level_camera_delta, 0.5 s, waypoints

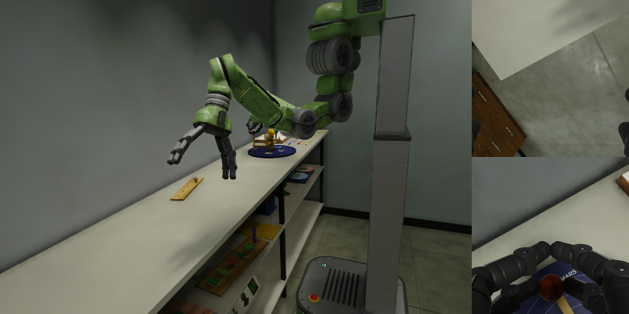R 83 304 1792, -32 81 50, 84 0 54, 0, tips 19 -6 145, 18 7 146, -18 18 146, -18 -17 146. L -92 191 652, -26 87 -42, 81 44 40, 126, tips 18 74 147, 18 -74 147, -18 -74 147, -18 74 147. Base. Camera 437, -2 25 97, 100 7 0

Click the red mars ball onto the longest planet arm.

R500500500500500499527t500485501i500514501m500503500r500496501 L500500499499501500500 B500500500
